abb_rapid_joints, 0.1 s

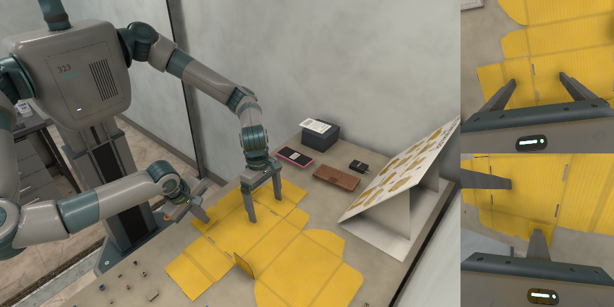R joints 67 23 -89 101 -109 64 -99, 548 41 22, 2 37 -93, -5 -93 -37, 0. L joints 50 31 -55 92 49 -94 43, 666 205 16, 17 -1 -99, -5 -100 0, 119. Torso joints 794. Base. Camera 1050 -301 715, -58 56 -60, 73 68 -8
T_ROB_R: MoveAbsJ [66.8,23.1,-89.3,101.1,-109.5,64.3,-99.3], vmax, fine, tool0;
T_ROB_R: g_MoveTo 0.0;
T_ROB_L: MoveAbsJ [49.6,30.6,-54.6,92.1,48.8,-93.8,43.3], vmax, fine, tool0;
T_ROB_L: g_MoveTo 118.8;
Set_torso [794.1];
Set_base [0.0,0.0,0.0];

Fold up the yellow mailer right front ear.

T_ROB_R: MoveAbsJ [66.6,22.9,-89.3,100.7,-109.5,64.0,-99.5], vmax, fine, tool0;
T_ROB_R: g_MoveTo 0.5;
T_ROB_L: MoveAbsJ [48.9,30.4,-54.9,91.3,48.4,-92.5,42.9], vmax, fine, tool0;
T_ROB_L: g_MoveTo 119.0;
Set_torso [793.3];
Set_base [0.0,-0.1,0.0];
